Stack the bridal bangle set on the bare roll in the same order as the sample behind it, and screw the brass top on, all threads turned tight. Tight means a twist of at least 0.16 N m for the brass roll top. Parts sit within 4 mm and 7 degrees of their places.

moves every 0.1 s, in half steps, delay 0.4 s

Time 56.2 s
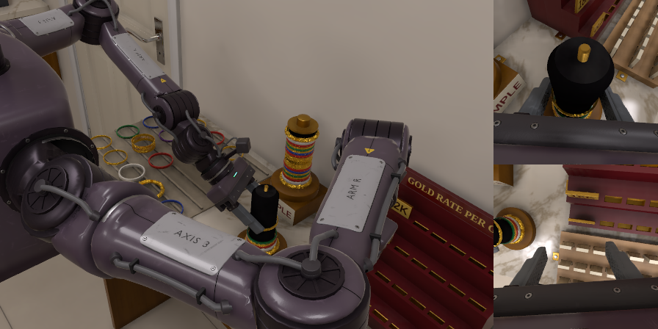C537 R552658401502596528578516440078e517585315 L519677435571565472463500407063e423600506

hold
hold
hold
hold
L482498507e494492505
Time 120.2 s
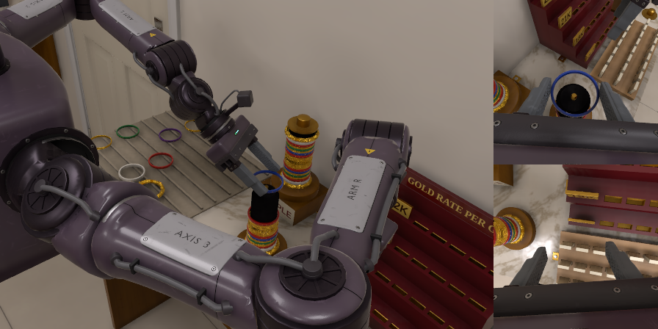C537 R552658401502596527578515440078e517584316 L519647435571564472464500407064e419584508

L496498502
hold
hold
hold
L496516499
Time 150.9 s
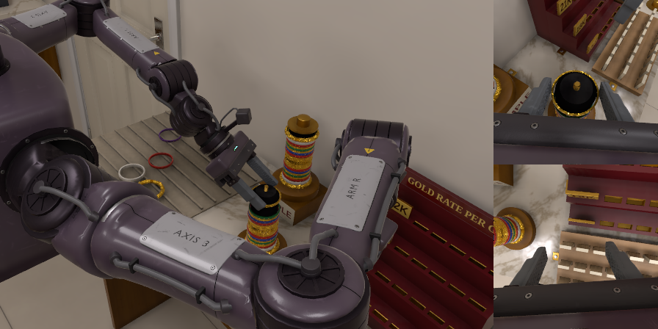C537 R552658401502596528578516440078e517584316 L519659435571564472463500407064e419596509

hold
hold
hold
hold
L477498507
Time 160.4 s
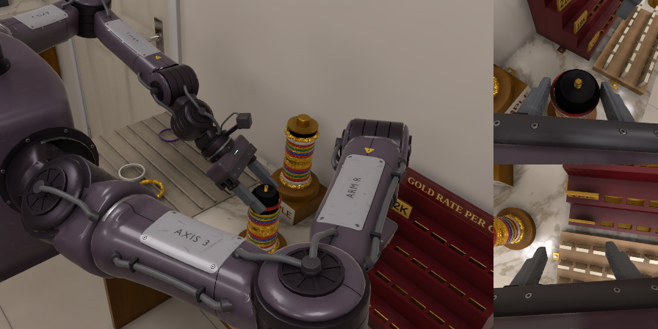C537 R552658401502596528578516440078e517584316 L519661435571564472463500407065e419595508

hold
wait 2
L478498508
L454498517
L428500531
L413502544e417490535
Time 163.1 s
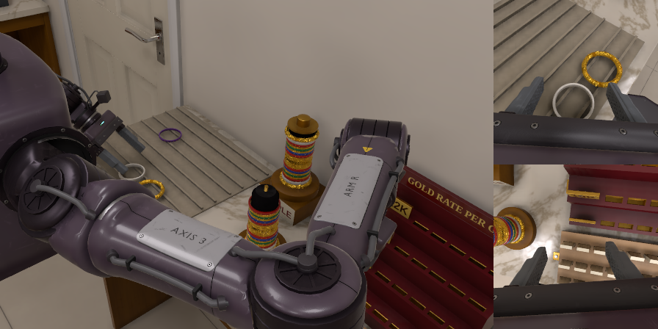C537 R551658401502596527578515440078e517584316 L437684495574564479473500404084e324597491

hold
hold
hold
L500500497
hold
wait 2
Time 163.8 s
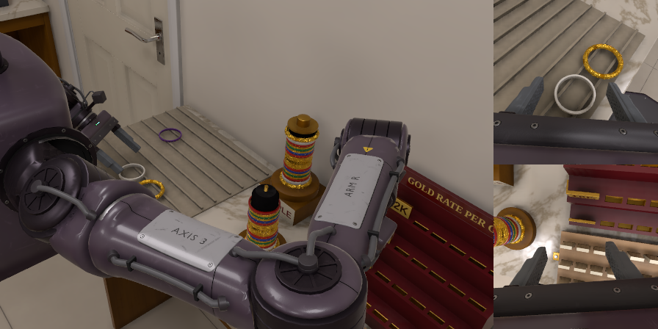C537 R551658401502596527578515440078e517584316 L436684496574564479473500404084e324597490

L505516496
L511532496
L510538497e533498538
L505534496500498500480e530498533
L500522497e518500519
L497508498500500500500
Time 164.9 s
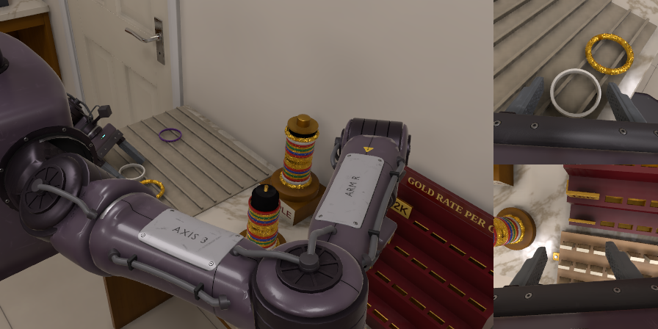C537 R551658401502596527578515440078e517584316 L438693495574564479473500404070e331597498

hold
L503478500
L510452500
L526428495
L543412487
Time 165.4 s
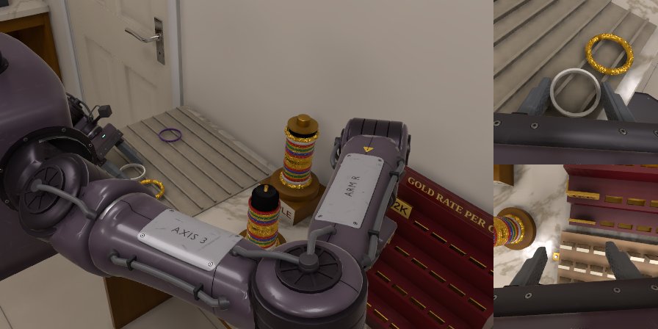C537 R552658401502596527578515440078e517584316 L439693495574564479473500404066e331597498

L558412477
L567420469500502500500
L575428462500504500500
L580434456500504500500
L582442450500504500500
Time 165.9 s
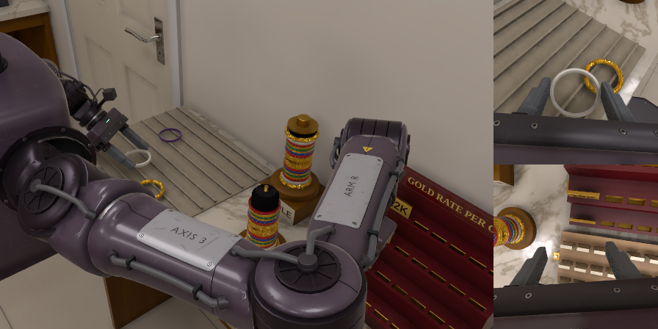C537 R551658401502596527578515440078e517584316 L446676494574564479473500404066e329596496

L584448446501504498500
L584456444501504498500e604490555
L585460442500504500500e616484546
L585464439500504500500e623482537
L585468436498504499500e620484525
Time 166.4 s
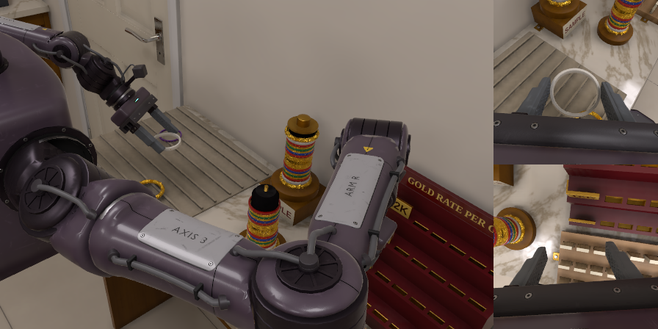C537 R552658401502596527578515440078e517584316 L468658482573565477470500405066e347597509

L583472435500504497500e621486513
L581476431501504498500e626484501
L580480426500504500500
L577486423500504500500
L571494421
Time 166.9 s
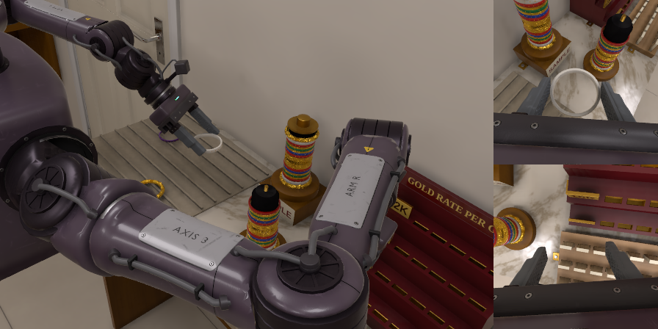C537 R552658401502596527578515440078e517584316 L493649465572564474466500406066e380592518

L561500418
L538508431
L516510449
L502506474
hold
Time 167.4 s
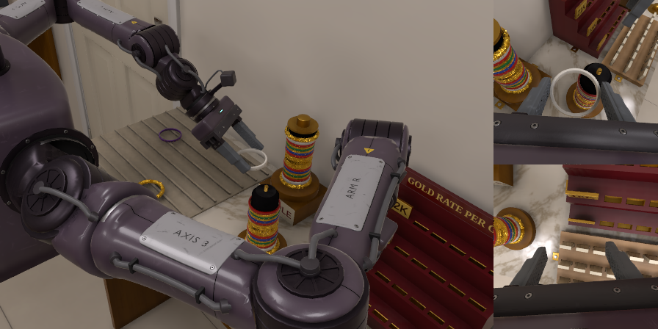C537 R552658400502596527578516440078e517584315 L515645444571565472463500407066e412590512

hold
hold
hold
hold
hold
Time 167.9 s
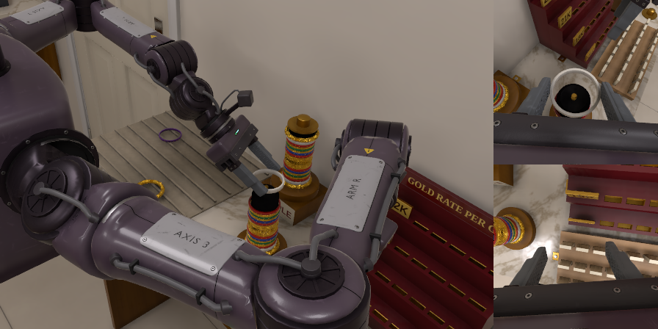C537 R552658401502596528578515440078e517584316 L519647435571564472464500407066e418591509

L496500502
hold
hold
hold
L496508499
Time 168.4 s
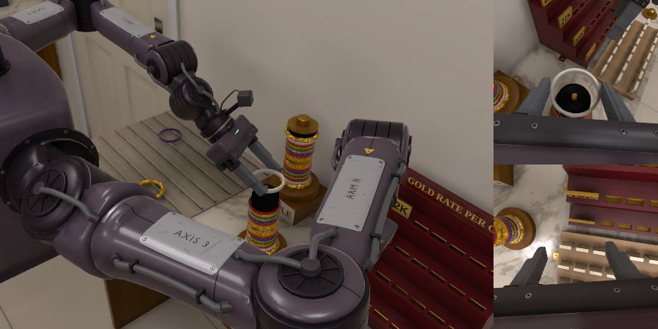C537 R552658400502596528578516440078e517584316 L519647435571564472463500407066e418592509

L496522499
L496536502
L496544502
L497538500e506514499
L496528499500502500518e503512500
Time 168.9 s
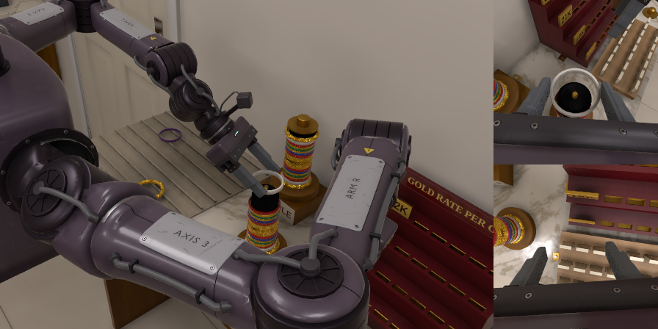C537 R552658400502596528578516440078e517584316 L519650435571564472464500407066e418593509

L496516499e501512498
Le501506498
hold
hold
L497500500
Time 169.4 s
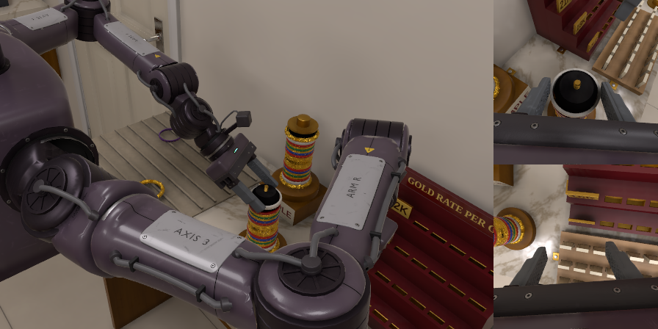C537 R552658400502596527578516440078e517584316 L519659435571565472463500407066e418598509

hold
hold
hold
L480494507
L461490515
L436496527
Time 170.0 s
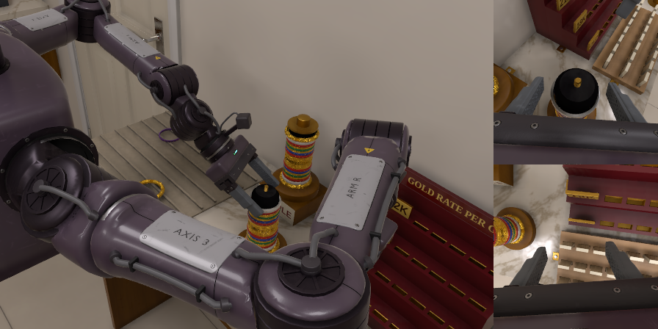C537 R552658401502596528578516440078e517584316 L519659435571565472463500407084e418598509

L417506535500500500507
L409516539500498500500
L410524542500496500500e406506523
L413528544500496500500
L415530545500496500500
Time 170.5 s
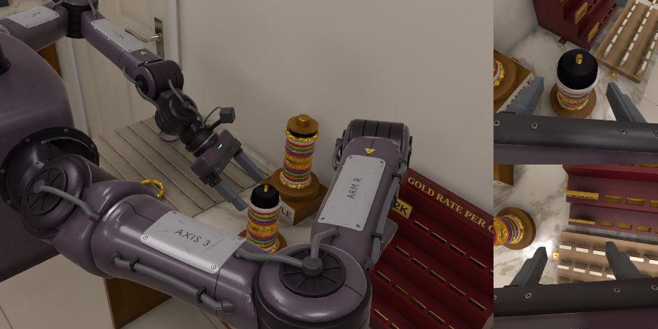C537 R552658401502596528578516440078e517584316 L507659441571565472463500407084e406597514

L415534545498496499500
L416536546498494499500
L418538550500494500500
L421538553500494500500
L424538555500494500500
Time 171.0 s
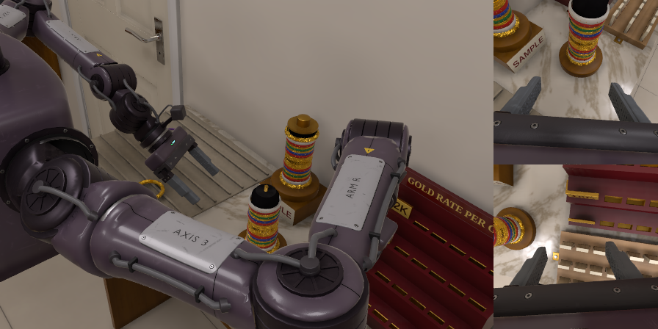C537 R552658401502596528578516440078e517584315 L483667453572564474467500406091e376601518

L425538558500496500500
L428536561500496500500
L436534560
L452526549
L469518534
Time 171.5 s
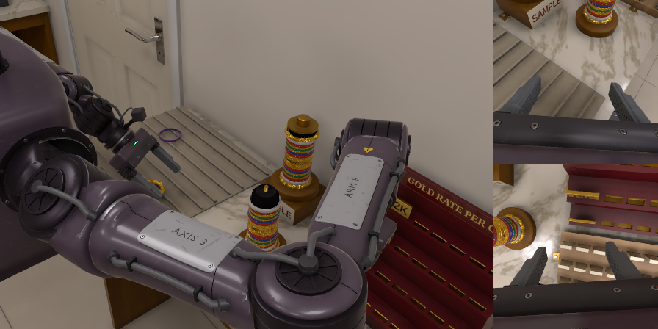C537 R551658401502596528578516440078e517584316 L461678468574564478472500404091e346601508

L484508518
hold
hold
hold
hold
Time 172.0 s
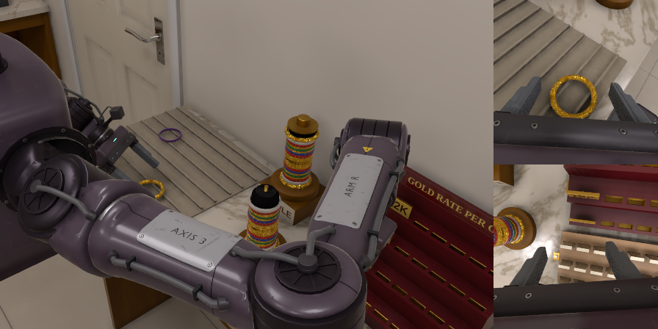C537 R551658401502596527578515440078e517584316 L450684479574564479473500404091e335598501

hold
L500500497
hold
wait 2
L504516498
L508534496
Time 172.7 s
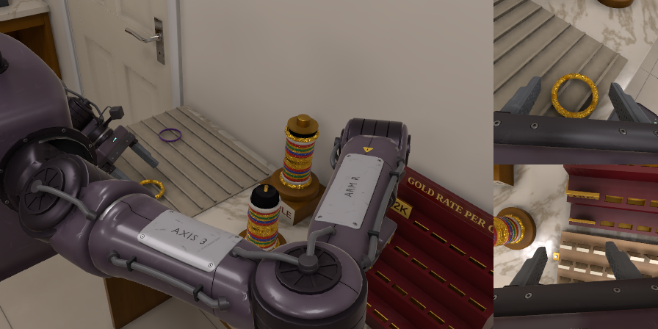C537 R551658401502596527578515440078e517584316 L450684479574564479473500404091e335598501

L508540496
L504534498500500500481
L500520497
L497508498
hold
hold
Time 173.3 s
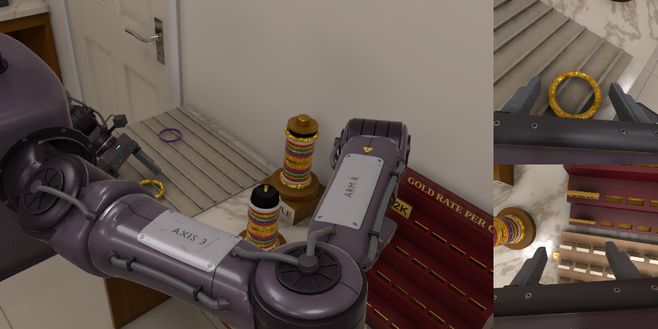C537 R552658401502596527578515440078e517584316 L452691479574564479473500404091e341601506

hold
hold
hold
hold
L502478501
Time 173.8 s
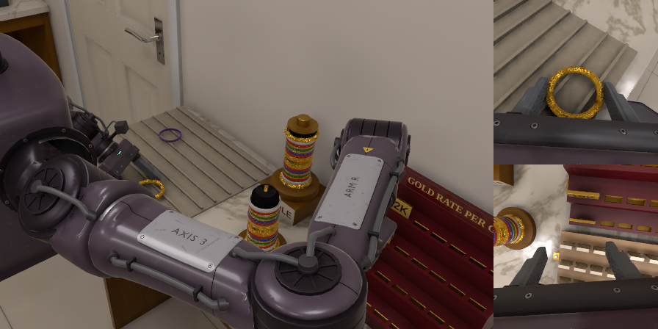C537 R551658401502596528578515440078e517584316 L452693478574564479473500404074e342602506

L509456502
L523432500
L535414497
L547408488
L559414480500502500500
L569422473500504500500e565490540
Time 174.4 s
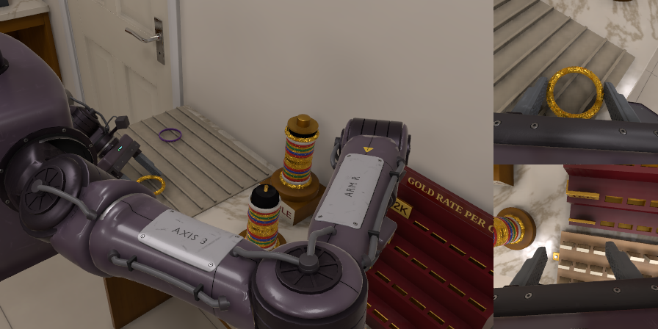C537 R551658401502596527578515440078e517584316 L453687479574564479473500404074e339600504

L574430469500504500500
L577438463500506500500
L579444457500506500500
L582450452501504498500
L584456451501504498500e619474519
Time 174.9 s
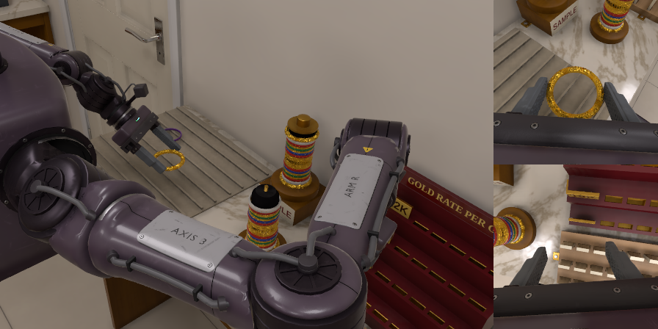C537 R551658401502596527578515440078e517584316 L470664474573564478471500404074e351597511

L582462447500504500500e622474509
L581466444500504500500e618480498
L580474438498504499500
L579480434500504497500
L571490428501504498500
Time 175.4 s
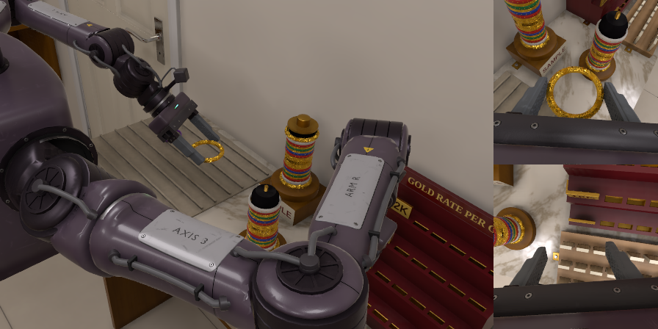C537 R552658401502596527578515440078e517584316 L493650462572565475467500406074e382592518

L560500425
L537506435
L515510454e544502479
L502506478
L496500495
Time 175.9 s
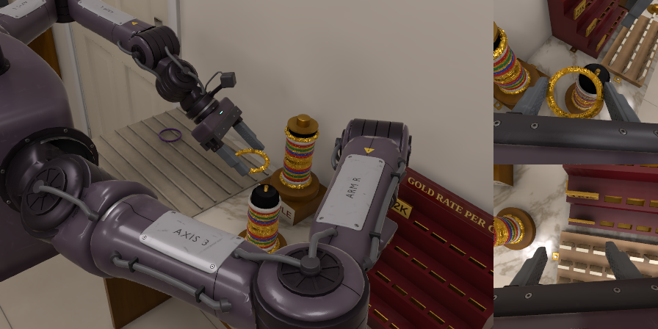C537 R552658401502596527578515440078e517584315 L515645444571564472463500407074e412590512

hold
L497498500
hold
hold
L494498501
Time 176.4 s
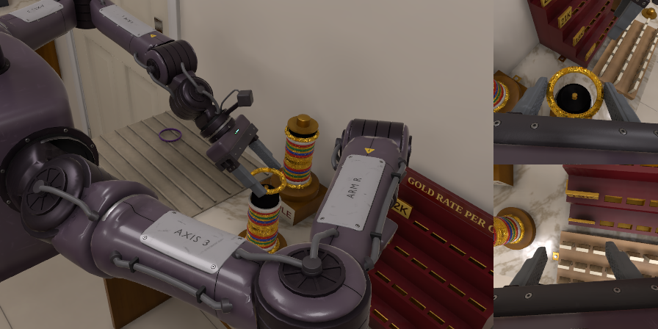C537 R551658401502596528578515440078e517584316 L519647435571564472463500407074e418590509

hold
hold
hold
hold
L497518500
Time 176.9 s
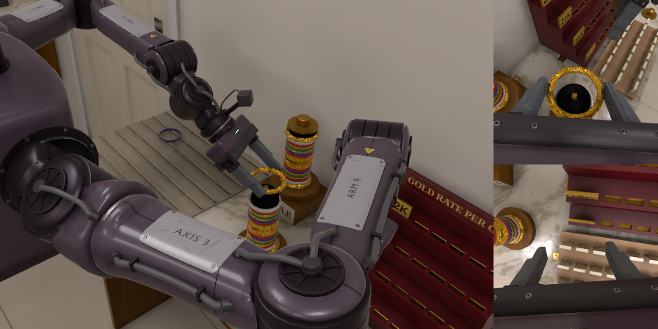C537 R552658400502596528578516440078e517584316 L519647435571564472463500407074e418590509

L497536500
L497540500
L497538500500500500517
L497524500
L496508499
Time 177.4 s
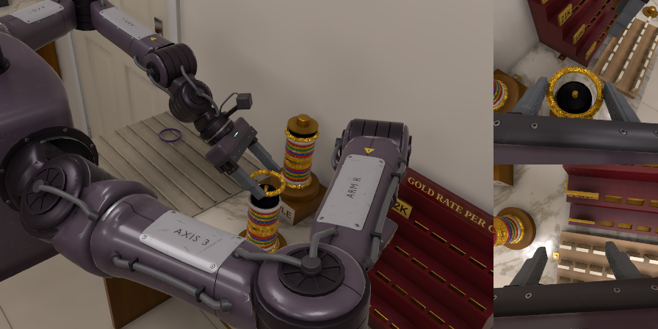C537 R552658400502596528578516440078e517584316 L519651435571564472463500407074e418592509

hold
hold
hold
hold
hold
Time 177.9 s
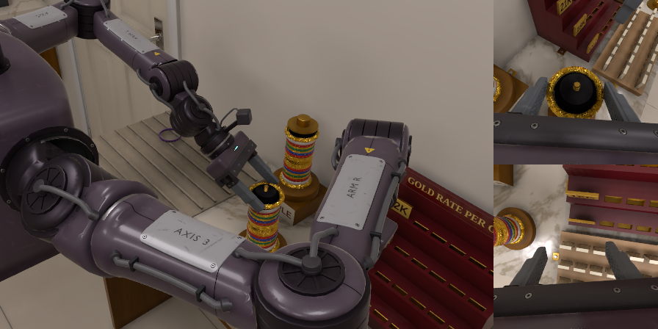C537 R552658401502596528578516440078e517584316 L519657435571564472463500407086e418595509

hold
R507508478498500499470 L482500507
R518520453500498497500 L463502515
R529528429500496497500 L440510522
R539532414500494497500 L424522527
R542532406498494496500 L421540530
R543530405498494496500 L430558529e434522520
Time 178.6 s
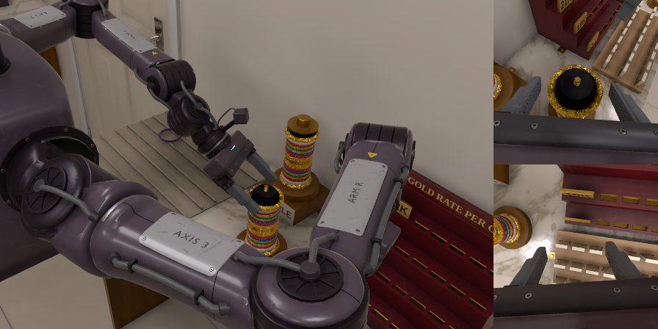C537 R554661396503596527579515440078e515586313 L516657437571564472463500407091e415596511

R548528405498492496500 L447574522
R549526404495490496500 L466578514
R549524404494490495500 L484566505
R549522404492488494500 L496544502
R551522405491486495500 L498520499
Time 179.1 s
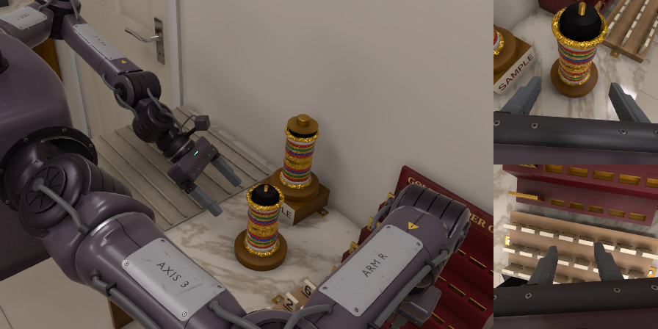C537 R566669370503596527583512446048e508595304 L497670444571564472463500407091e397601516

R552522406487482497500
R552524406484478498500 L497500500
R551528408481474498500
R549530417478470498500
R544528430478470498500e550510576
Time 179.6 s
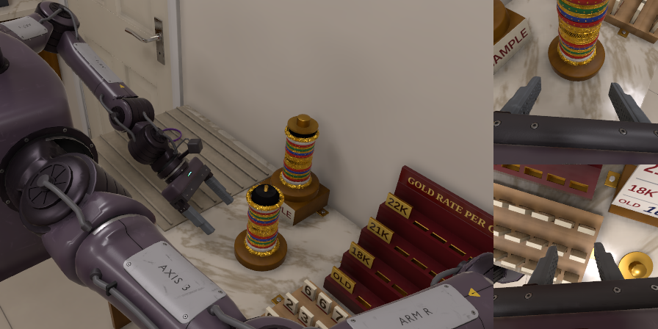C537 R581677343503598520590506456048e510594306 L496681444571564472463500407091e396607516

R529522452483476499500
R514514473489484501500
R506504489493490499500
hold
hold
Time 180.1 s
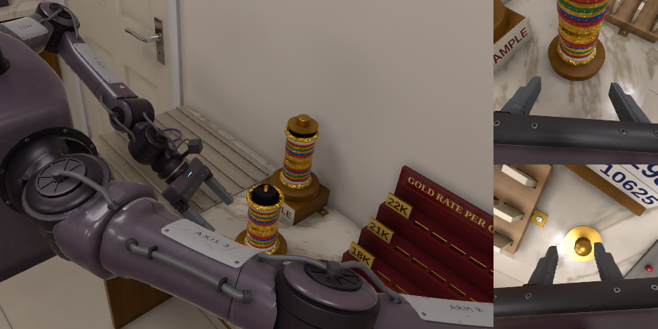C537 R594685323500600503598501480048e522594322 L496681445571564472463500407091e396608516

hold
hold
hold
hold
R493496502
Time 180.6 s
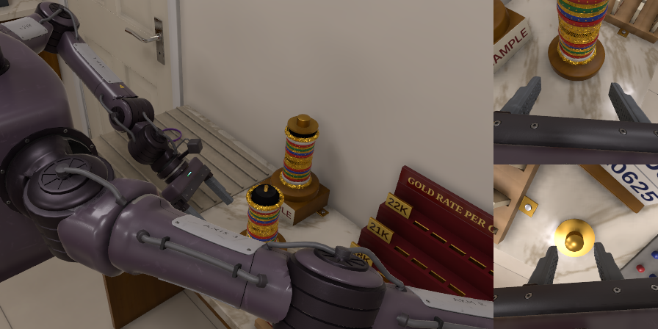C537 R595686321500600500599500484048e523594325 L496681445571564472463500407091e396608516

hold
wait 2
R496516499
R494536501
R494540501
R494534501500500500477e507528518
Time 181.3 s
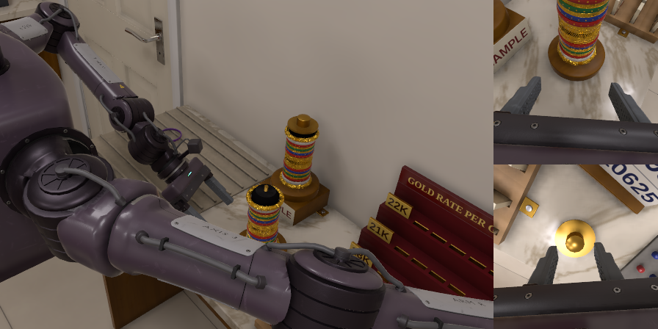C537 R595686321500600500599500484048e523594325 L496681445571564472463500407091e396608516

R494520501
R496508499
hold
hold
R494496501500500500492
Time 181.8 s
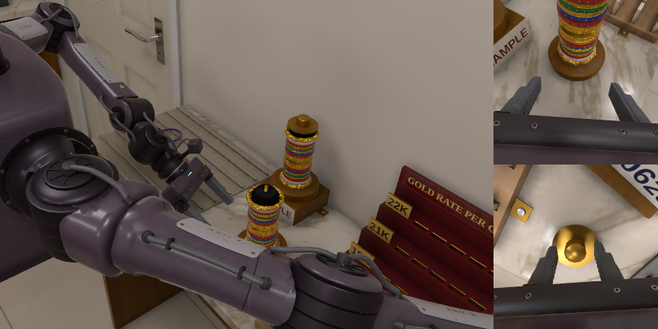C537 R595695321500600500599500484048e524599327 L496681445571564472463500407091e396608516

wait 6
R494494501
hold
hold
hold
R496484499
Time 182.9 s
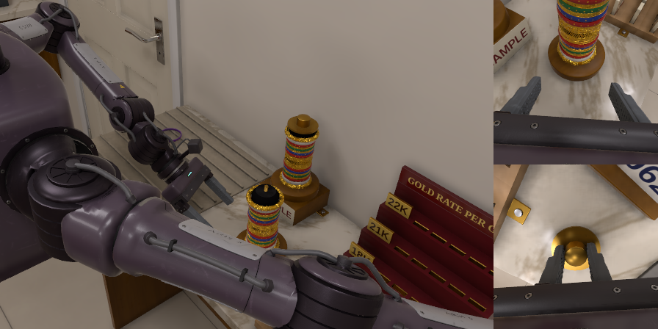C537 R595696321500600500599500484029e524599327 L496681445571564472463500407091e396608516

R494472501501498498500
R487464513505488494500
R477460530508474486500
R468448548514458478500
R464436560515444474500
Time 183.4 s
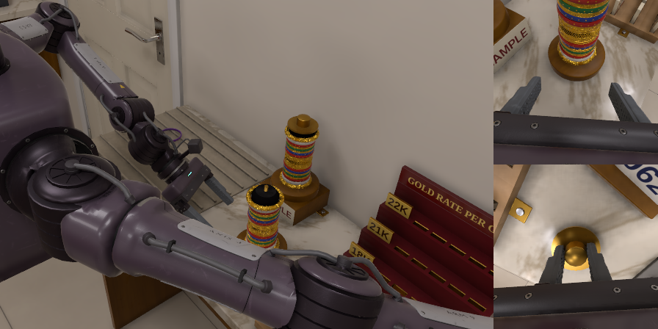C537 R595693321500600501599500485029e523598325 L496681445571564472463500407091e396608516

R460432568512434471500
R460434575509430472500
R460438578508428473500
R459444579504426475500
R459448579500424474500
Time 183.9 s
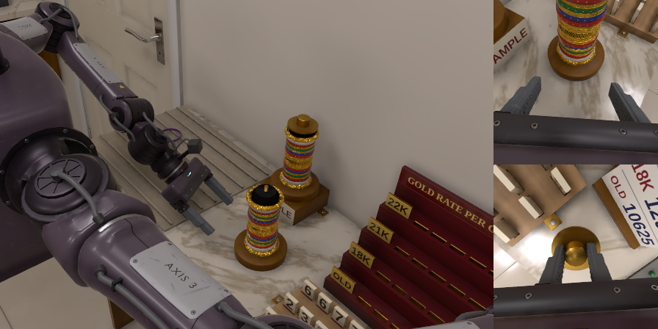C537 R587678334517597515594479526029e506597302 L495681444571564472463500407091e396608516

R460450578497422475500
R462454579496420476500
R460458581496418476500
R460462581493416477500
R462466579493416477500
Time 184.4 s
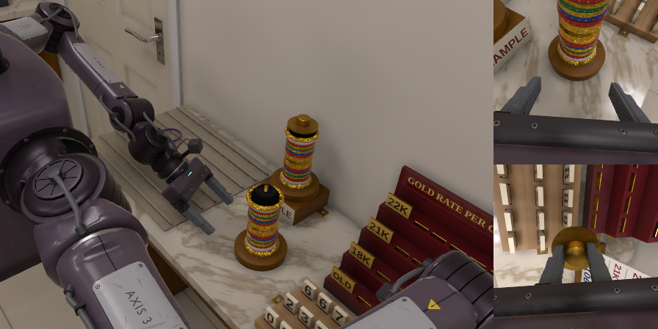C537 R577664356524592532546460579029e497599295 L496681445571564472463500407091e396608516

R463468580492416478500
R464472579492416478500
R463476577493414480500
R463476577493414480500
R464480576492414481500e550474559
